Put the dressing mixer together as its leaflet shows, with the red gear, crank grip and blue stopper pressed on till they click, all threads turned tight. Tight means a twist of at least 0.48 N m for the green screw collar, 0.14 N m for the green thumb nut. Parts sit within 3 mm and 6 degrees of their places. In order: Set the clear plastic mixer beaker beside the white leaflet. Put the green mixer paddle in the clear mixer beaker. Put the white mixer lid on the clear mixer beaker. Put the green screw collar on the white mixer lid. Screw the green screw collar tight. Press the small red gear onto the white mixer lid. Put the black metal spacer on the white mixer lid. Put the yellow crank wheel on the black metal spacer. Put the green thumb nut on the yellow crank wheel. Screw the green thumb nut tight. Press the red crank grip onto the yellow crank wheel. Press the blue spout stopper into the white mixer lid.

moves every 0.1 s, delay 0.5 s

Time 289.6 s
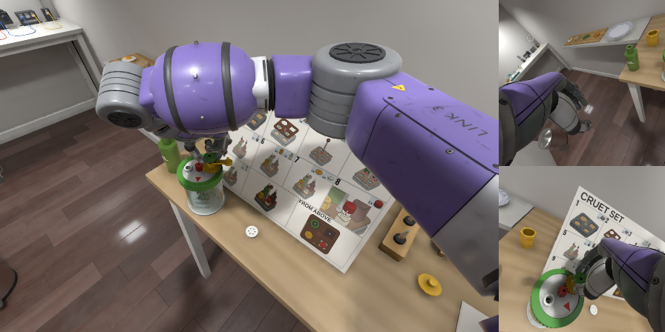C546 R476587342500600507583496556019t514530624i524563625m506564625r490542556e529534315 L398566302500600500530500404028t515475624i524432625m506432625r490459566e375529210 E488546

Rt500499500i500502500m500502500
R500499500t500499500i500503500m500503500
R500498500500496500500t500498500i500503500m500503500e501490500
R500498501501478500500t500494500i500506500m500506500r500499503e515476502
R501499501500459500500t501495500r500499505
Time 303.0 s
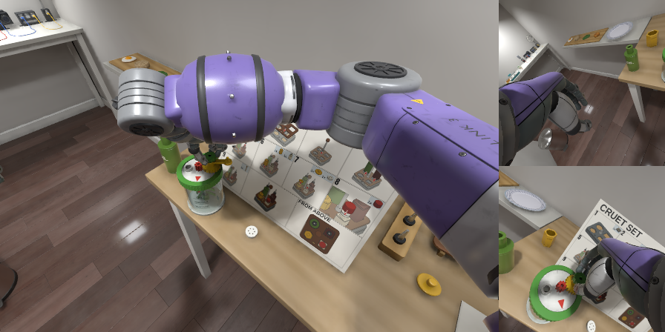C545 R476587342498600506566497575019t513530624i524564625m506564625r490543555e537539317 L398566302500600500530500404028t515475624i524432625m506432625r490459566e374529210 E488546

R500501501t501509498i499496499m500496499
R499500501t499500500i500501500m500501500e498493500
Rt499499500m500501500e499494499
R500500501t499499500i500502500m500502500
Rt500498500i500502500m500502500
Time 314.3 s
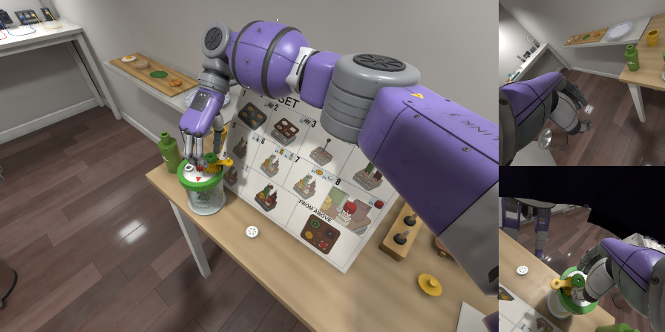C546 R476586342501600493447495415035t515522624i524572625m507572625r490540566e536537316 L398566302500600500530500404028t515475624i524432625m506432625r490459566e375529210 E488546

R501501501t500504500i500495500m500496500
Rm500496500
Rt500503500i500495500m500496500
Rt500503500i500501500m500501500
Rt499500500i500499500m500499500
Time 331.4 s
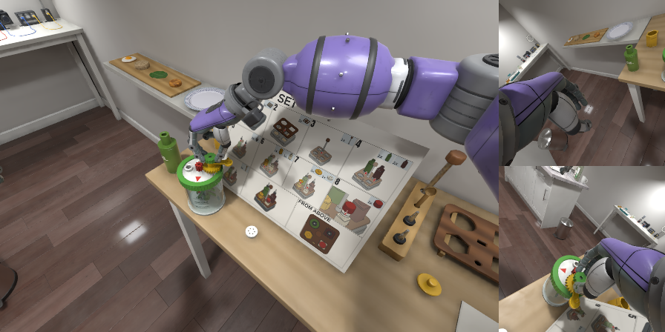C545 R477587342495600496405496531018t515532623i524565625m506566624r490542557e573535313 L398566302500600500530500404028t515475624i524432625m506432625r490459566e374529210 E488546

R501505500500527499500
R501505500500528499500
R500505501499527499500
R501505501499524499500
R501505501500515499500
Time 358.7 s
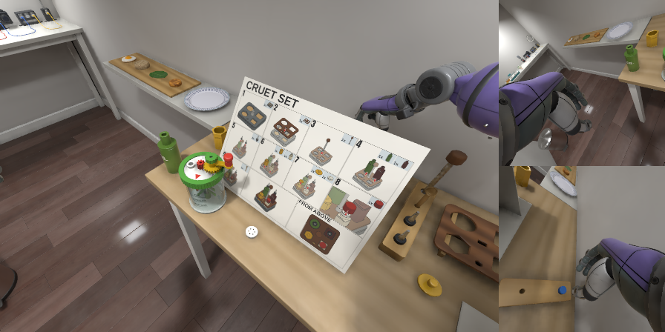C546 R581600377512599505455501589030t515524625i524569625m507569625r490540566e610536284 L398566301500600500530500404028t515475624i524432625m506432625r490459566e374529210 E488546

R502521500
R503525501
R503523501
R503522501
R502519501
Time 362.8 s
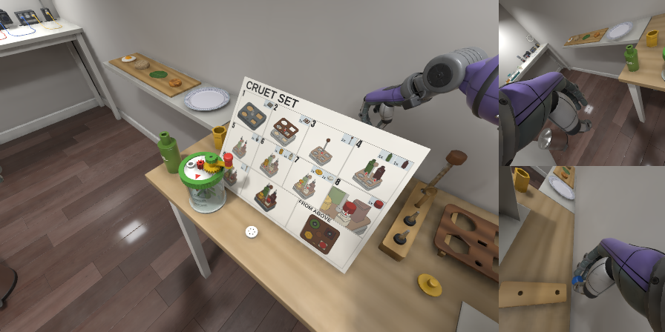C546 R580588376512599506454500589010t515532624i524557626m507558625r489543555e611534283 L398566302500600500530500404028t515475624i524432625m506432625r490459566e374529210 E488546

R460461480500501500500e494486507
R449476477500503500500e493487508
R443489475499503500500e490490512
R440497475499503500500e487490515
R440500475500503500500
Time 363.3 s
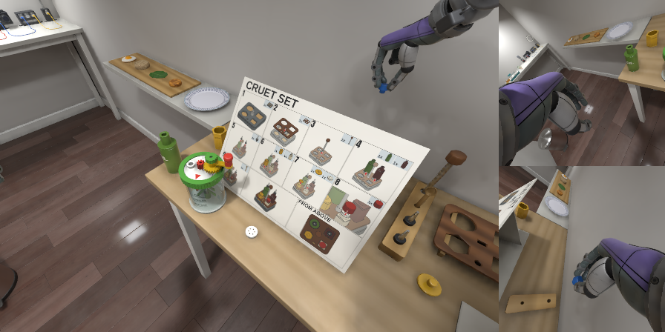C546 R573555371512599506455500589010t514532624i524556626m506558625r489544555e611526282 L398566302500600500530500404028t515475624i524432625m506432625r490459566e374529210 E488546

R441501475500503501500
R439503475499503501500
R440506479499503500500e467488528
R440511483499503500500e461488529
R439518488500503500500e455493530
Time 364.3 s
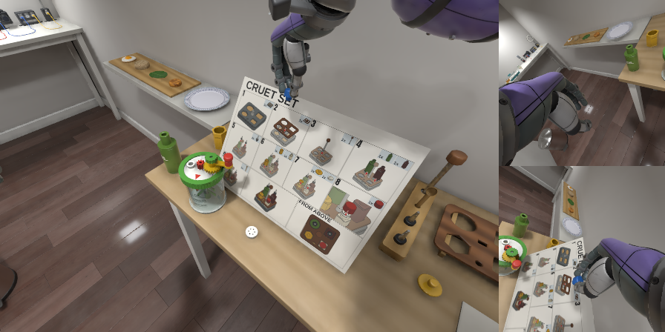C546 R513549347513599504464500593010t514532624i524556626m506558625r489544555e591514301 L398566301500600500530500404028t515475624i524432625m506432625r490459566e374529210 E488546

R446531500500503500500e445512509
R451530500501502501500e450514505
R464530500501502501500t506526490m499487493
R479529500
R492527501
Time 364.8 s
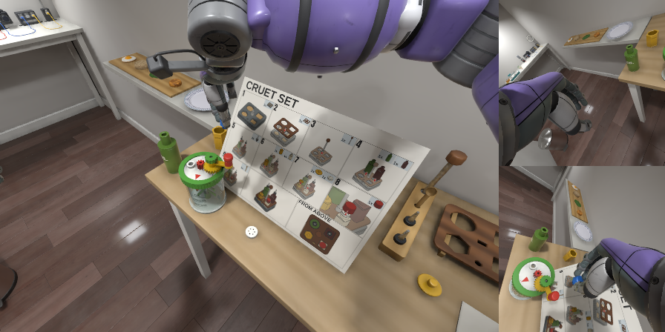C546 R483565345513599503470501595010t514533624i524557626m506558625r489544555e563517314 L398566302500600500530500404028t515475624i524432625m506432625r490459566e374529210 E488546

R498525501t504523492i496486494m500489495
R500519500t503518494i497488495m500492496
R501509500
R501502500t502519494
hold
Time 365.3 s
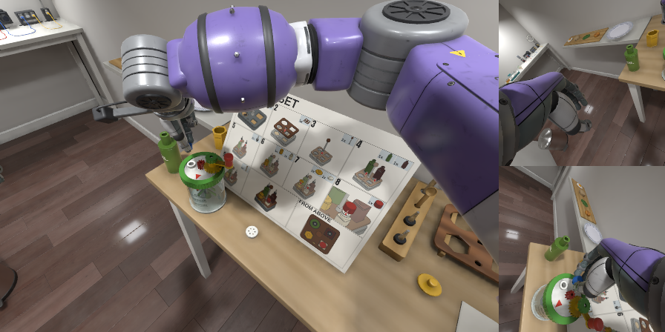C546 R463581345513599503474500596010t516532624i524557626m506557624r489544555e540524317 L398566302500600500530500404028t515475624i524432625m506432625r490459566e375529210 E488546

R500500500
R499501500
R498503501
R498505501500500499500
R499505501
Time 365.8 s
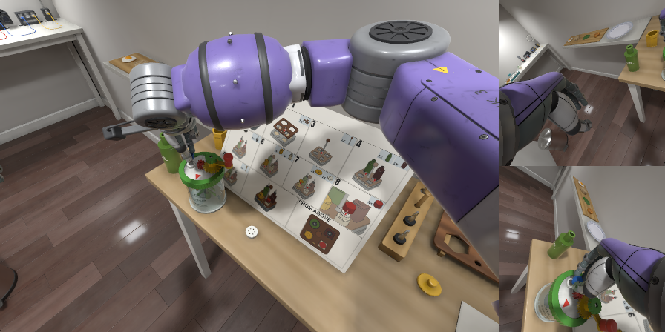C546 R463588345512599504473500596010t516532624i524557626m506557624r489544555e539529317 L398566302500600500530500404028t515475624i524432625m506432625r490459566e374529210 E488546

R500505501
R500505501
R500506500
R500506500
R500507499t502521493
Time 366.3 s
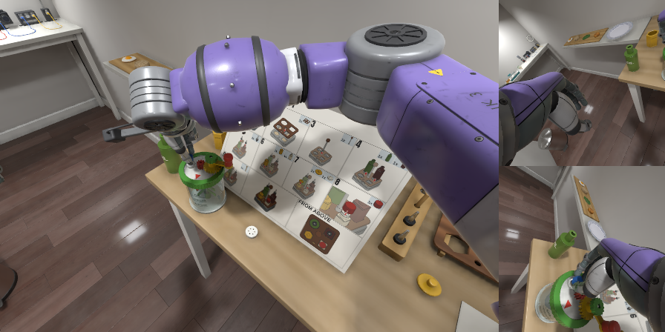C546 R462589346513599503473500596010t516532624i524557626m506557624r489544555e539530317 L398566302500600500530500404028t515475624i524432625m506432625r490459566e374529210 E488546

R500500500t503525490i497486494m499490495
hold
hold
Rt503524491
hold
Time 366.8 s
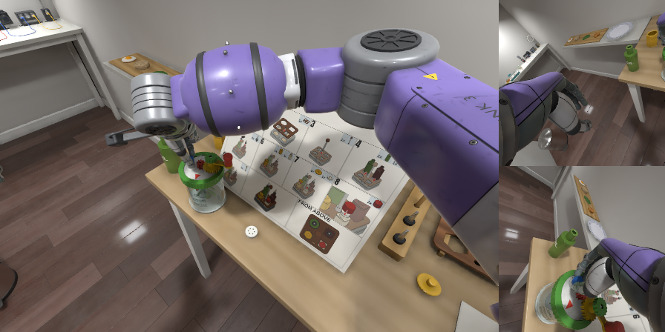C546 R462591346513599504473500596010t515531624i524556625m506557624r489544555e538531317 L398566302500600500530500404028t515475624i524432625m506432625r490459566e374529210 E488546

R500500500
Rt504522492
R500502499t504523491
R500504499t504524491m500489494
R500505500i496486494
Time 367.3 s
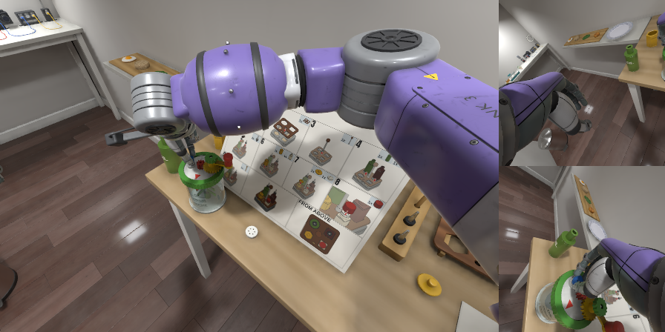C546 R462591346513599504473500596009t514533624i525556625m505557624r489544555e538531317 L398566302500600500530500404028t515475624i524432625m506432625r490459566e374529210 E488546

R500506500t505527489i495484493m500487493
R500506500t505531487i495482492m500486493
R500506500t505534484i496480491m500485492
R500508500
R501509501
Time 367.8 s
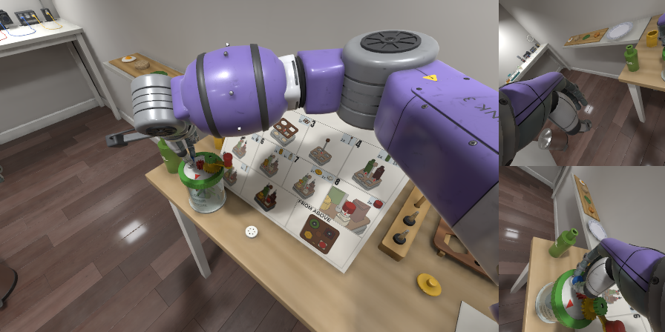C546 R463592346513599504473500596009t514533624i525556625m505557624r489544555e538532317 L398566302500600500530500404028t515475624i524432625m506432625r490459566e374529210 E488546

R502508501t502533485
Rt499532486i504476490
Rt497532485i504476489m504489494
Rt496532485
R501506500t497519493i500486495m502492496
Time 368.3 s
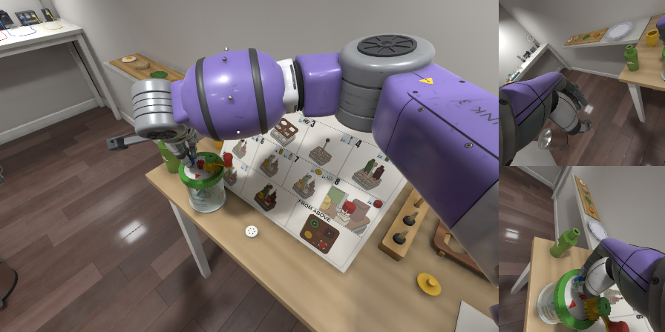C545 R462593346513599504473499596008t518533624i516559626m501554622r489544555e538533317 L398566302500600500530500404028t515475624i524432625m506432625r490459566e374529210 E488546

R499502499t500502500i497498500m498497499
R499500499t501500500i497502500m497499499
R500501500t501500500i498502500m498501500
Rt501500499i499502500m499502500
Rt500498499i499503499m499503500
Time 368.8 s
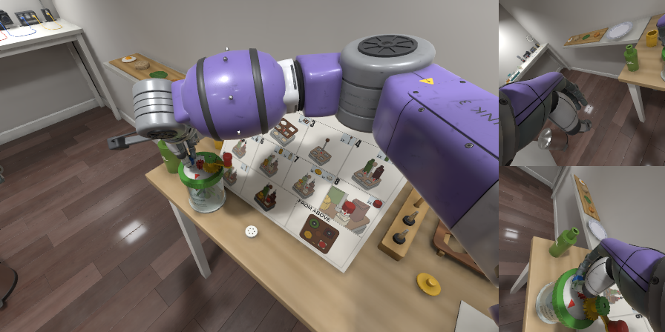C545 R462593346513599504474499596009t519533624i521558626m504555623r489544555e538533317 L398566302500600500530500404028t515475624i524432625m506432625r490459566e374529210 E488546

Rt498494500i501507499m501511502r500498504
Rt496494501i504507499m503514503r500499505
Rt496497501i503504500m504510503r500499505
Ri503501500m503503501r501499506
Ri503499500m503499500
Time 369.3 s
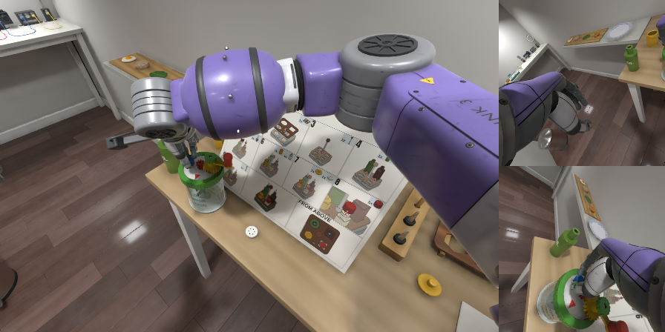C546 R462592346513599504473500596013t520531624i518562626m501555622r489544555e538532317 L398566302500600500530500404028t515475624i524432625m506432625r490459566e374529210 E488546

R500496500m502499500r500499504
R500489500r500499502
R500487500
R500492500
hold
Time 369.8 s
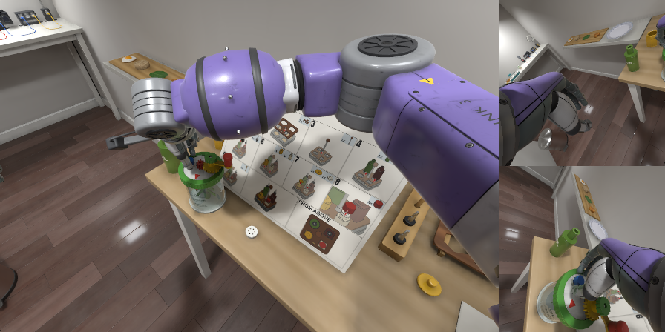C546 R462593346513599504473500596027t516526625i522568625m504568625r490541563e538532317 L398566302500600500530500404028t515475624i524432625m506432625r490459566e374529210 E488546

hold
Rt499503500i500498500m500498500
Rt499506500i500495500m500495500
hold
Rt500505500i500495500m500495500
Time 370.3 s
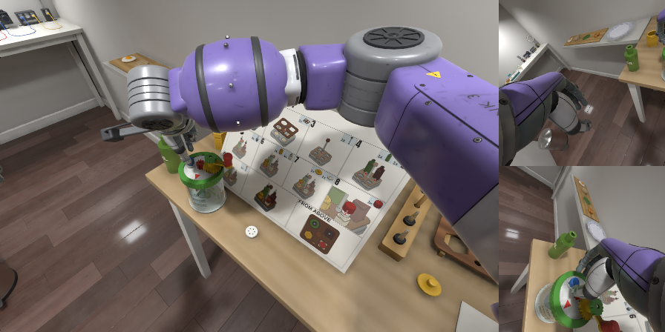C546 R462588346513599504473500596027t516526625i524568625m506567625r490540566e538531317 L398566302500600500530500404028t515475624i524432625m506432625r490459566e374529210 E488546

Rt500505500i500495500m500495500
Rt500505500i500495500m500495500
Rt500505500i500495500m500495500
Rt500505500i500495500m500495500
Rt500505500i500495500m500495500
Rt500505500i500494500m500495500
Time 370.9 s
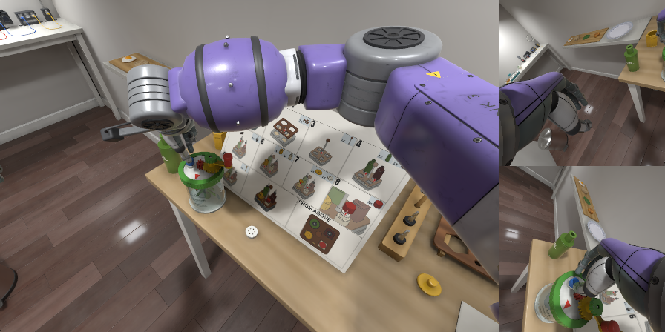C546 R462588346513599504473500596014t515532625i524562625m506562625r490540566e538531317 L398566302500600500530500404028t515475624i524432625m506432625r490459566e374529210 E488546

Rt500503499i500498499m500498499
Rt501507497i499496498m500496498r500500499
Rt501511496i498495498m500495497r500500497
Rt501512496i498494498m500494498
Rt500503500i500498500m500498500r500500497
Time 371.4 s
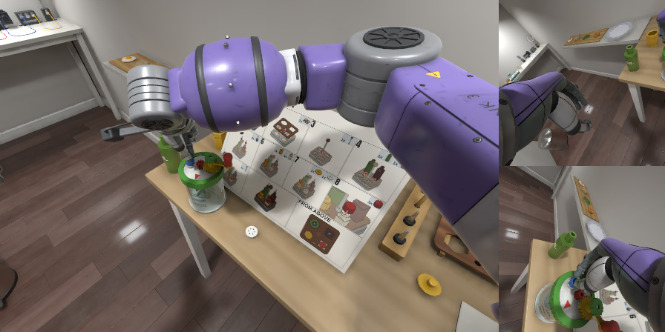C546 R462588346513599504473500596000t515540625i524554626m506554626r490540566e538531317 L398566302500600500530500404028t515475624i524432625m506432625r490459566e374529210 E488546

Rr500500497
R501502499t500503499
R501504498r500501498
R501505499
R500505500i499498499r500501500
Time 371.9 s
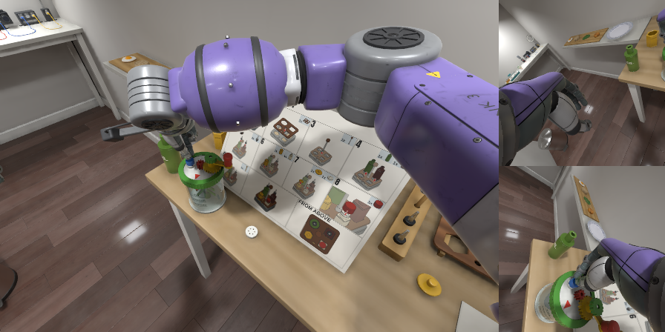C546 R462588346513599504473500596000t515543624i523552625m507551625r490540563e538531317 L398566302500600500530500404028t515475624i524432625m506432625r490459566e374529210 E488546

R500505500
R501507500t501507498i499496499m500497498
R501509500i499496499
R501511500
R501513500
R502514500
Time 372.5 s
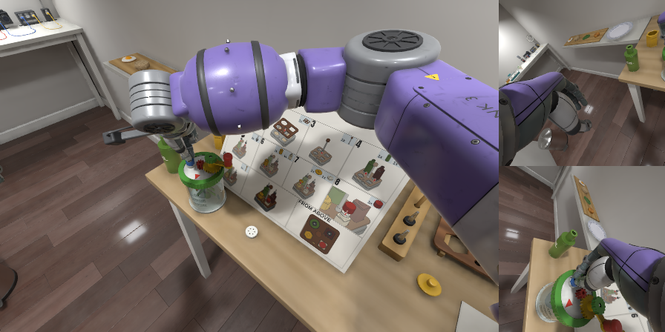C546 R462590345513599504473500596000t515542624i524552625m506551625r490541560e538531317 L398566302500600500530500404028t515475624i524432625m506432625r490459566e374529210 E488546

Re500503500
R500501501
R501501501
Rr500500499
hold
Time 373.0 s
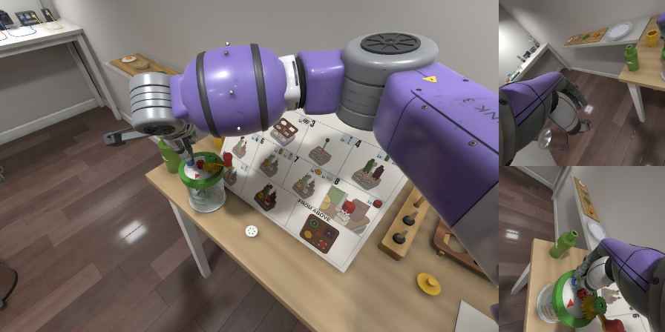C545 R462590346512599504473499596000t514543624i524552626m507551625r490541560e538532317 L398566302500600500530500404028t515475624i524432625m506432625r490459566e374529211 E488546

L500500500
hold
R501497500t500505498i499498499m499498499r500500501
R500486500t500494500i501508501m500508501r500500503
R499476500t500479501i501523502m500519501r500499505
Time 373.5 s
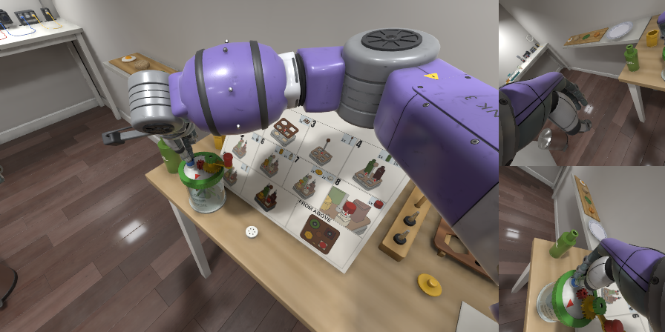C546 R462590345513599503473500596000t515543624i524551626m507551625r490541560e538531317 L398566302500600500530500404028t515475624i524432625m506432625r490459566e374529210 E488546

R499471498t500473501i501522501m500523501r500499505
R501470494t500477500i499520499m500521500r500499504
R503470488
R506470479
R509471467
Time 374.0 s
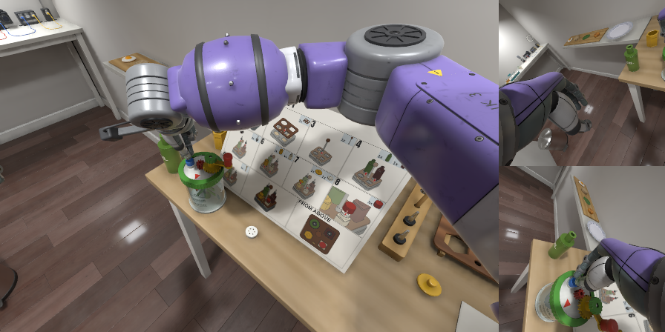C546 R462586345513599504473500596000t515541624i524555626m506555625r490541561e538530317 L398566302500600500530500404028t515475624i524432625m506432625r490459566e374529210 E488546

R511471459
R511473459e504481497
R509477465e502482497
R507483473e500484497
R504489482e500486497
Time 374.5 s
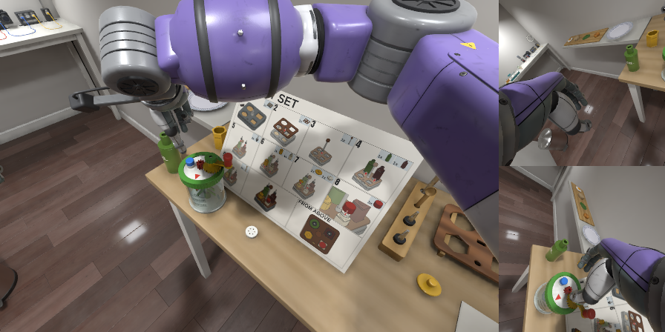C546 R464570338513599504473500596049t515515624i524579626m507579626r490540566e540522317 L398566302500600500530500404028t515475624i524432625m506432625r490459566e374529210 E488546

R502495492e500491497
hold
L500501500
hold
hold
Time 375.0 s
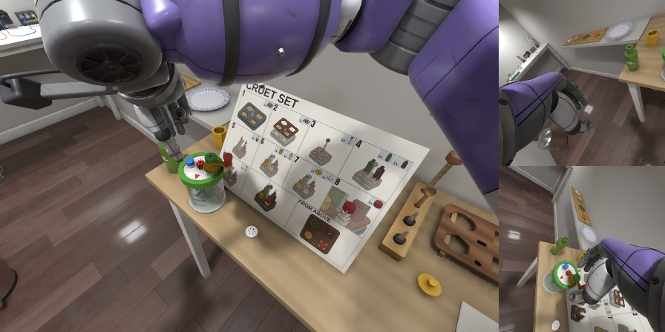C546 R469558320513599504473499596050t515515624i524579626m507579626r490540566e543513315 L398566302500600500530500404028t515475624i524432625m506432625r490459566e374529210 E488546

hold
hold
hold
hold
hold
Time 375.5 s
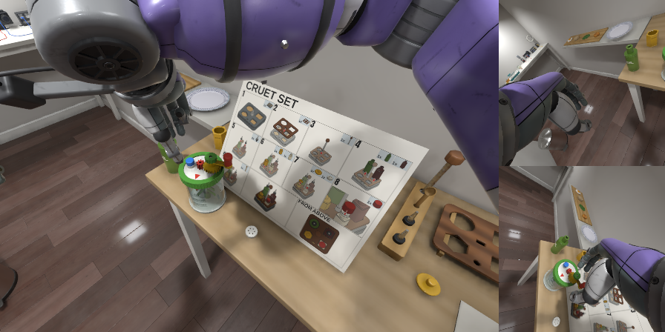C546 R469558319513599504473500596050t515515624i524579626m507579626r490540566e543511315 L398567302500600500530500404028t515475624i524432625m506432625r490459566e374529210 E488546

hold
hold
hold
hold
hold
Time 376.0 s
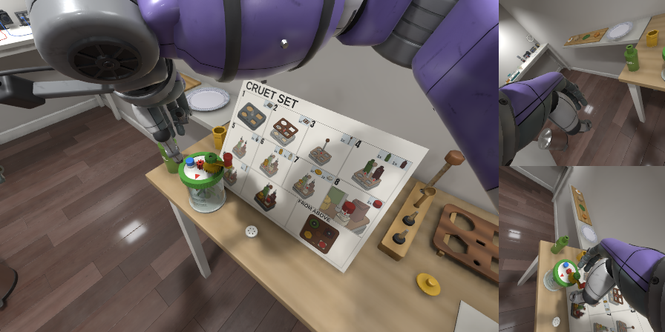C546 R469558319513599504473500596050t515515624i524579626m507579626r490540566e542511315 L398567302500600500530500404028t515475624i524432625m506432625r490459566e374529210 E488546

done
